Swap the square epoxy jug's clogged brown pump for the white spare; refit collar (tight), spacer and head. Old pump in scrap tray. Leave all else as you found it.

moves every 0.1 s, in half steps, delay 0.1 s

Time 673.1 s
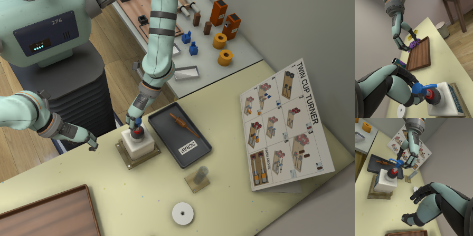C561 R452683326500600501599500483036t512515605i518564605m504564606e358626314 L489688349500600500550500587023t513479604i518443605m503444605e501597424

L498510499t501487497i499509498m500504498
L498512499t501486496
L500512500e499508486
hold
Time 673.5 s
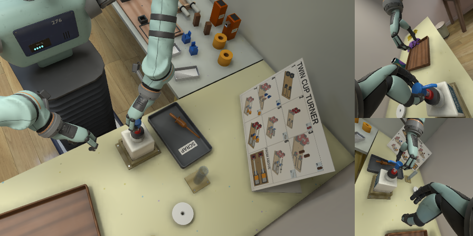C561 R453683326500600501599500483036t512515605i518564605m504564606e358626314 L488690348500600500550500587023t513479604i517443605m503444605e502598422

Lt501485496i500511497m501505499
Lt501481495i500513496m501506498
Lt502479493i500515495m501507497
Lt502478493i499515495
Lm500507498
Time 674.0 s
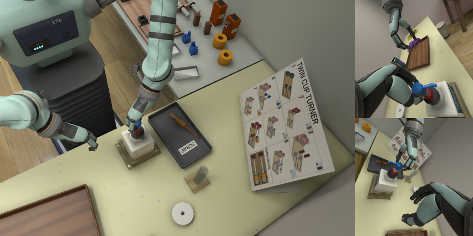C561 R452683326500600501599500483036t512515605i518564605m504564606e358626314 L488691348500600500550500587022t513479604i518444605m504444604e501598422

Lt501486496i499510497m500504499
L499498504t500497500i500502500m500501500
L500494503t500501500i501499500m500499500
L500486503t500502500i501499500m500499500
L499480504t500502500i500498500m500498500
L497476503t500502500i500498500m500498500e499494507
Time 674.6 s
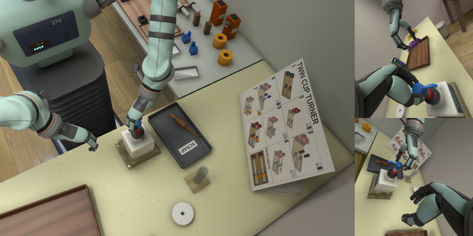C561 R453683325500600501599500483036t512515605i518564605m504564606e358626314 L489689348500600500550500587026t513481604i519442606m503442605e500597423

L497478503e502498507
Li500497500m500498500
Lm500498500
hold
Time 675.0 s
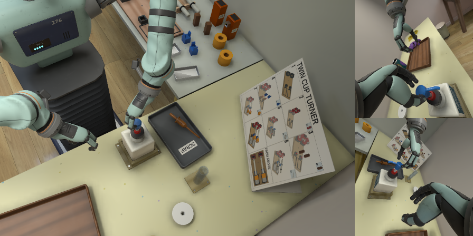C561 R452683326500600501599500483036t512515605i518564605m504564606e358626314 L488686349500600500550500587030t513482604i518439606m503440605e500596424

hold
Lt501500500i499499500m500499500
Lt517492500i500491500m500493502
Lt537475491i502467495m500473503
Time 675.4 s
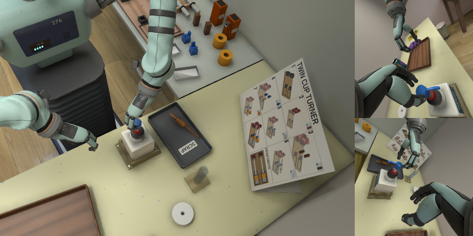C561 R452683326500600501599500483036t512515605i518564605m504564606e358626314 L488686349500600500550500587032t516482605i518436606m503438605e500596424

Lt543457478i504452485m500453496
Lt528446465i504454479m500444482
Lt505450463i503471480m500457479
Lt489466474i501487488
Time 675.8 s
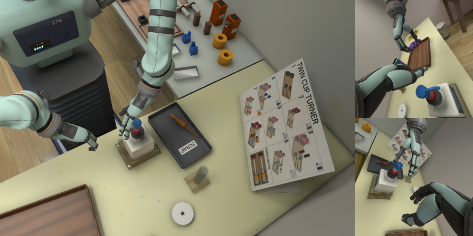C561 R452683326500600501599500483036t512515605i518564605m504564606e358626314 L488686349500600500550500587034t561430574i522386588m503381595e500596424

Lt488483488m500492492
Lt491495498i500497497m500497497
L499500502497500503500t495498500i500498498m500500499
L494510501491498514500m501500500
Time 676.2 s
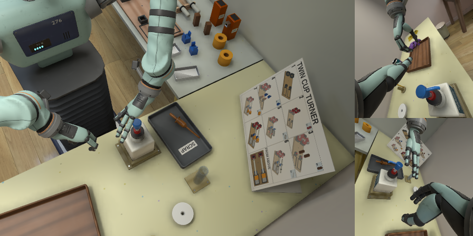C561 R452683326500600501599500483036t512515605i518564605m504564606e358626314 L488686348499600499550501587024t548414563i522380582m503373588e501597425

L489520501486496523500m501500500e558548515
L487524503483496527500m501500500e567562520
L487526503480496530500e576580527
L487526503482496531500m500500499e575594529
